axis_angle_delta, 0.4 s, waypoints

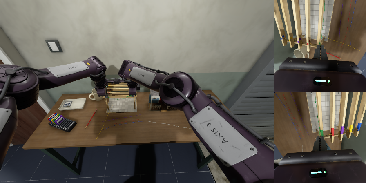R 699 6 179, 26 0 -96, 96 0 26, 2. L 699 191 180, 26 0 -97, -97 0 -26, 2. Camera 144 -1 675, 77 -3 -64, -4 -100 0

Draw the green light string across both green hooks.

right position: -0.1 0.0 0.0; rotation: -0.55 0.80 0.24 0.3; gripper: 1.6
left position: 0.0 0.1 0.0; rotation: 0.06 0.86 0.51 0.1; gripper: 1.4
